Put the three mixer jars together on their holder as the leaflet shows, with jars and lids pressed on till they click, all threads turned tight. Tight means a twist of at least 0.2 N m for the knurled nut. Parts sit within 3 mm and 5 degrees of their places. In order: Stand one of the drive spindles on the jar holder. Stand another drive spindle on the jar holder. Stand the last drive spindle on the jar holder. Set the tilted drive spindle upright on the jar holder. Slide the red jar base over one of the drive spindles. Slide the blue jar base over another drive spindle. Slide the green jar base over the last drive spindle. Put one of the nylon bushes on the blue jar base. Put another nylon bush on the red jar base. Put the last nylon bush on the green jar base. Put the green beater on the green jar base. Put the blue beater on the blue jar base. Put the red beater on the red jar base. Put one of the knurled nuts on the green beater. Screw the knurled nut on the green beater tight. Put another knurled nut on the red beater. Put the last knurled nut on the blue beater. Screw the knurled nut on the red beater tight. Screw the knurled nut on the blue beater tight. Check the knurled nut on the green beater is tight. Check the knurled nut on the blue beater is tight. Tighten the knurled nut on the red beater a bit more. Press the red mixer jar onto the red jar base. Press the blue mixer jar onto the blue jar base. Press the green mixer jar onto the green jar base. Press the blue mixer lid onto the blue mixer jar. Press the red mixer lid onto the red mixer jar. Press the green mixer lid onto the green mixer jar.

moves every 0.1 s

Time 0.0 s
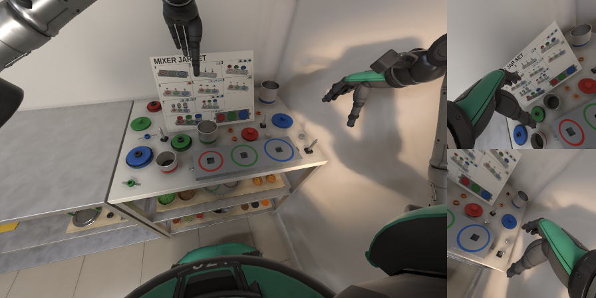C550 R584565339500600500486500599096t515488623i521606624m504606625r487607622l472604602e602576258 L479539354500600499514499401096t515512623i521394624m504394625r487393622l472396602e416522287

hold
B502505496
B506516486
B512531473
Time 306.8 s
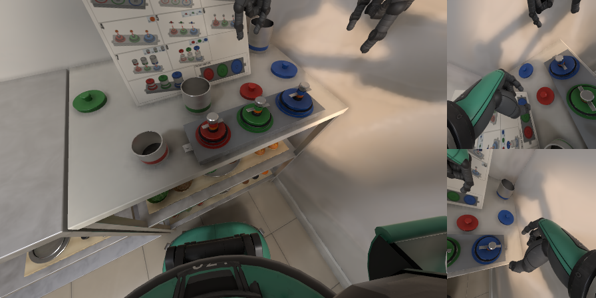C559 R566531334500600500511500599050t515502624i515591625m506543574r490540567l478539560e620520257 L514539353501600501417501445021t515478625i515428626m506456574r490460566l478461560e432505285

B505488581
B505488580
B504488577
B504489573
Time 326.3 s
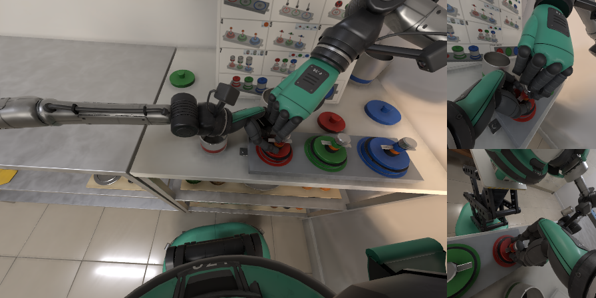C559 R532563295501600500426500432008t510531624i516564625m507543566r490540559l479541553e614529268 L532572296573553457448502414016t519475624i517433624m506456573r490460565l478461558e403534276

Rt513534484i505468485m500501498r500501498l500501498
hold
hold
Rt514535484i505467484m500501499r500501499
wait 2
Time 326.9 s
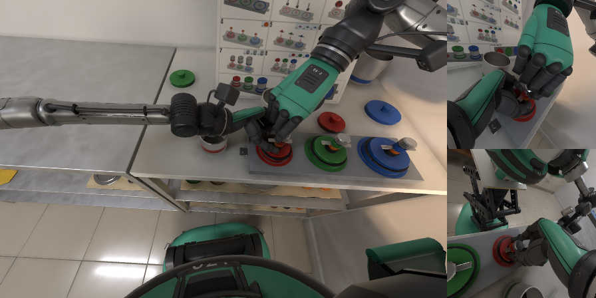C559 R532563295501600500427500432009t511531624i516564625m507545563r490542556l478542551e614529268 L532572296573553457448502414016t519475624i517433624m506456573r490460565l478461558e403534276

R501500502500505500500t514535483r499502499
R500500502500508500500
Rt515535484i506468485
R502500499500502500500
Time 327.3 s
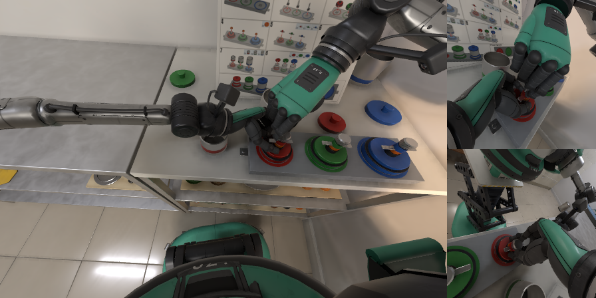C559 R532563296500600500422500437008t514532623i515564625m507545563r490543556l478542551e615529267 L532572295573553457448502414016t520476624i518433624m506456573r490460565l478461558e403534276

hold
Rt510533484
hold
hold
R501500500500494500500t506518494i503483494
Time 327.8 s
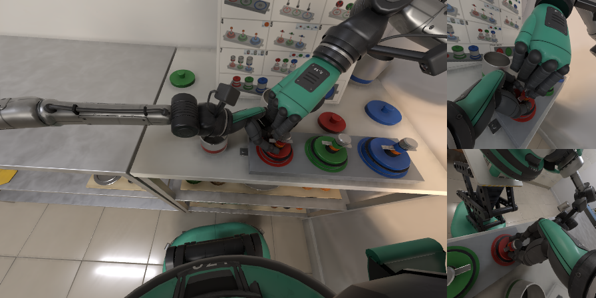C559 R532562296500600501422500438008t514532623i515564625m507545563r490543556l478542551e616529266 L532572295573553457448502414016t520476624i518434624m506456573r490460565l478461558e403534276

R501500501500488500500t501500500i500499500
R501500501500491499500t500499500i500501500
R501500500500496499500t499498500i500501500
Rt500498500i500501500
